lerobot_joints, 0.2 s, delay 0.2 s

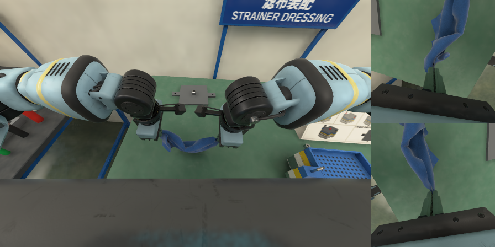R joints 113 37 -94 133 -99 89 12, 359 -122 192, 16 -2 -99, 98 -9 16, 2. L joints 110 33 -91 127 81 -89 -1, 381 95 192, 16 -2 -99, -98 9 -16, 2. Torso joints 461. Base. Head 0 54. Camera 152 0 568, 58 0 -81, 0 -100 0
{"right_j1.pos": 112.6, "right_j2.pos": 36.7, "right_j3.pos": -93.5, "right_j4.pos": 133.0, "right_j5.pos": -98.6, "right_j6.pos": 89.1, "right_j7.pos": 11.9, "right_grip.pos": 2, "left_j1.pos": 110.0, "left_j2.pos": 32.8, "left_j3.pos": -90.8, "left_j4.pos": 127.0, "left_j5.pos": 80.6, "left_j6.pos": -89.0, "left_j7.pos": -0.9, "left_grip.pos": 2, "t1.pos": 461.2, "forward.pos": 0.0, "left.pos": 0.0, "turn_left.pos": 0.0, "pan.pos": -0.1, "tilt.pos": 54.5}

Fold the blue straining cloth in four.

{"right_j1.pos": 118.0, "right_j2.pos": 36.4, "right_j3.pos": -87.5, "right_j4.pos": 134.7, "right_j5.pos": -89.4, "right_j6.pos": 93.0, "right_j7.pos": 13.6, "right_grip.pos": 3, "left_j1.pos": 115.1, "left_j2.pos": 32.9, "left_j3.pos": -85.2, "left_j4.pos": 128.8, "left_j5.pos": 88.7, "left_j6.pos": -93.1, "left_j7.pos": 0.6, "left_grip.pos": 2, "t1.pos": 461.4, "forward.pos": 0.0, "left.pos": 0.1, "turn_left.pos": 0.0, "pan.pos": -0.2, "tilt.pos": 54.4}
